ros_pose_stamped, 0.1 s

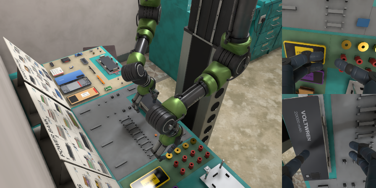R 209 -35 867, 0 0 -100, 100 0 0, 84, tips 0 -51 145, 12 51 146, -12 51 147. L 313 246 882, 12 0 -99, -99 0 -12, 20, tips 0 19 130, 12 -18 131, -12 -18 131. Base. Camera 695 623 1670, -42 -61 -67, -83 56 2
right_pose: {position: {x: 0.2094, y: -0.0348, z: 0.8674}, orientation: {x: -0.709, y: -0.706, z: -0.001, w: 0.002}}
right_gripper: {position: 0.0844}
right_thumb: {thumb_x: 0.0000, thumb_y: -0.0509, thumb_z: 0.1451}
right_index: {index_x: 0.0115, index_y: 0.0506, index_z: 0.1463}
right_middle: {middle_x: -0.0115, middle_y: 0.0506, middle_z: 0.1465}
left_pose: {position: {x: 0.3133, y: 0.2465, z: 0.8824}, orientation: {x: -0.706, y: 0.706, z: -0.042, w: 0.046}}
left_gripper: {position: 0.0198}
left_thumb: {thumb_x: 0.0000, thumb_y: 0.0189, thumb_z: 0.1296}
left_index: {index_x: 0.0115, index_y: -0.0180, index_z: 0.1310}
left_middle: {middle_x: -0.0115, middle_y: -0.0181, middle_z: 0.1309}
base: {forward: 0.0000, left: 0.0000, turn_left: 0.000}

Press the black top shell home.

right_pose: {position: {x: 0.2099, y: -0.0349, z: 0.8675}, orientation: {x: -0.709, y: -0.706, z: -0.001, w: 0.000}}
right_gripper: {position: 0.0841}
right_thumb: {thumb_x: 0.0000, thumb_y: -0.0514, thumb_z: 0.1451}
right_index: {index_x: 0.0115, index_y: 0.0502, index_z: 0.1463}
right_middle: {middle_x: -0.0115, middle_y: 0.0503, middle_z: 0.1466}
left_pose: {position: {x: 0.3131, y: 0.2462, z: 0.8826}, orientation: {x: -0.706, y: 0.706, z: -0.042, w: 0.046}}
left_thumb: {thumb_x: 0.0000, thumb_y: 0.0194, thumb_z: 0.1302}
left_index: {index_x: 0.0115, index_y: -0.0187, index_z: 0.1309}
left_middle: {middle_x: -0.0115, middle_y: -0.0187, middle_z: 0.1309}
base: {forward: 0.0002, left: 0.0000, turn_left: 0.000}
